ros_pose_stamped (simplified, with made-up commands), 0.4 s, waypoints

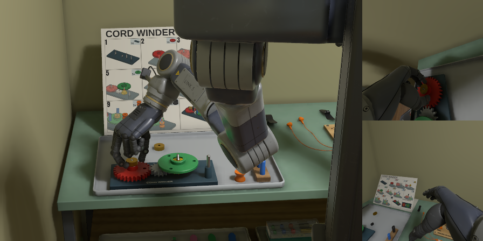R 568 -13 1089, 16 68 -72, 92 15 35, 96, tips 15 -12 123, 21 106 124, 4 106 125, -13 107 122, -28 104 102. L 446 456 856, 0 -1 -100, 63 -78 1, 30, tips 15 -24 125, 24 -70 125, 6 -69 125, -10 -41 65, -22 -40 58. Base. Camera -781 150 1499, 91 14 -40, 15 -99 -1
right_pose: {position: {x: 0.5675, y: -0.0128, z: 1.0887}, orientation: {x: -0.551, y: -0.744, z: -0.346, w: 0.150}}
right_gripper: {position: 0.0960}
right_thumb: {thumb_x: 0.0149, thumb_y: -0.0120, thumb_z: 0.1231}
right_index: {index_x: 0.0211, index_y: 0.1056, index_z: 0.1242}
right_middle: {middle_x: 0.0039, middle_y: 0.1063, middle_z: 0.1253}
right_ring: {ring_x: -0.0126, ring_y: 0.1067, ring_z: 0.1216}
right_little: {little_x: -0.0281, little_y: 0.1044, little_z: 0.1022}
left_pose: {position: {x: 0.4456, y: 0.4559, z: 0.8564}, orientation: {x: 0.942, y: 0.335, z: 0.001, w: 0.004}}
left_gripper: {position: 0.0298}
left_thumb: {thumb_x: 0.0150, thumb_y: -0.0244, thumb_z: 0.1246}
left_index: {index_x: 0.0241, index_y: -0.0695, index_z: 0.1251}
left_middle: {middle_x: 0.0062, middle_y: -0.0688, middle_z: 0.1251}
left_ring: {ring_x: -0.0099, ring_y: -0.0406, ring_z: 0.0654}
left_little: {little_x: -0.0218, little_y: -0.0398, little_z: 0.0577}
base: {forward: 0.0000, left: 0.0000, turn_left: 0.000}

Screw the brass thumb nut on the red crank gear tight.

right_pose: {position: {x: 0.5672, y: -0.0121, z: 1.0889}, orientation: {x: -0.551, y: -0.745, z: -0.346, w: 0.150}}
left_pose: {position: {x: 0.4458, y: 0.4569, z: 0.8575}, orientation: {x: 0.790, y: 0.613, z: 0.000, w: 0.003}}
left_gripper: {position: 0.0082}
left_thumb: {thumb_x: 0.0159, thumb_y: -0.0331, thumb_z: 0.1236}
left_index: {index_x: 0.0231, index_y: -0.0647, index_z: 0.1252}
left_middle: {middle_x: 0.0062, middle_y: -0.0637, middle_z: 0.1246}
left_ring: {ring_x: -0.0099, ring_y: -0.0406, ring_z: 0.0650}
left_little: {little_x: -0.0212, little_y: -0.0391, little_z: 0.0585}
base: {forward: -0.0003, left: -0.0003, turn_left: 0.000}
